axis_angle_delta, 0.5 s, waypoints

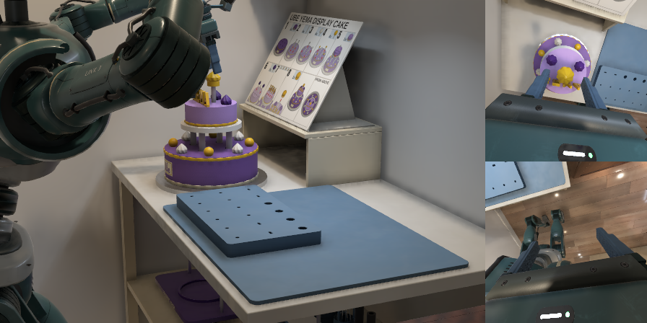R 231 -260 375, 0 0 -100, 0 -100 0, 110. L 529 449 297, 25 0 -97, 1 -100 0, 62. Base. Camera -88 -1372 557, 35 90 -26, 93 -36 -1

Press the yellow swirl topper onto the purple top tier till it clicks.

right position: 0.0 0.0 0.0
left position: -7.0 -3.1 3.6; rotation: 0.42 -0.91 0.01 4.5; gripper: 11.0
